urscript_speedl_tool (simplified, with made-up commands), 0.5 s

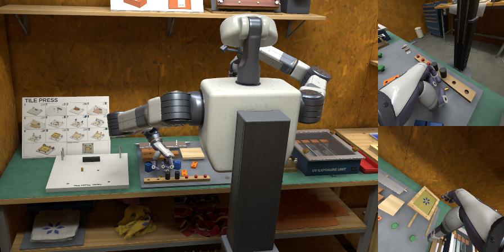R 229 463 1806, 0 100 0, -17 0 99, 96, tips 15 -12 123, 21 106 124, 4 106 125, -13 107 122, -28 104 102. L -94 834 1585, -16 88 -44, -94 0 34, 7, tips 17 -31 107, 18 -63 108, 6 -43 74, -10 -40 66, -21 -39 59. Base. Camera 869, 1 36 93, 100 -4 0

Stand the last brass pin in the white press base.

right: speedl(in_tool([0.000, 0.000, 0.000, 0.00, 0.00, 0.00]), a=5)
right: rq_move(0)
right: set_thumb([0.000, 0.000, 0.000])
right: set_index([0.000, 0.000, 0.000])
right: set_middle([0.000, 0.000, 0.000])
right: set_ring([0.000, 0.000, 0.000])
right: set_little([0.000, 0.000, 0.000])
left: speedl(in_tool([-0.012, 0.008, 0.026, -0.03, 0.02, 0.05]), a=5)
left: rq_move(230)
left: set_thumb([0.000, 0.004, 0.000])
left: set_index([0.000, -0.004, 0.000])
left: set_middle([0.000, 0.000, 0.000])
left: set_ring([0.000, 0.000, 0.000])
left: set_little([0.000, 0.000, 0.000])
set_base([0.000, 0.000, 0.000])
